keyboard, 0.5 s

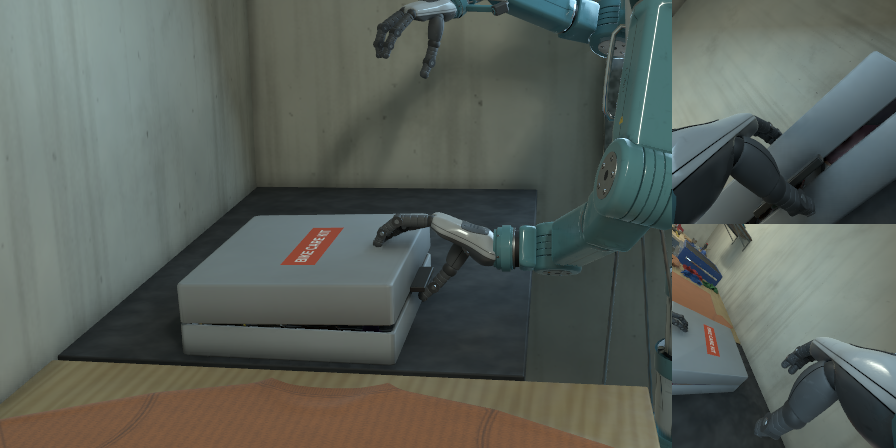R 115 205 1892, -38 90 -23, -77 -44 -47, 80, tips 15 0 125, 21 94 126, 4 95 125. L 85 462 1494, -78 61 16, 60 79 -12, 89, tips 15 3 125, 21 -100 125, 4 -100 125. Base. Camera 540, -1 25 97, 100 3 0

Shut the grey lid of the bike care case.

L> a1 f3 x13 index -1 2 0 middle -1 2 1
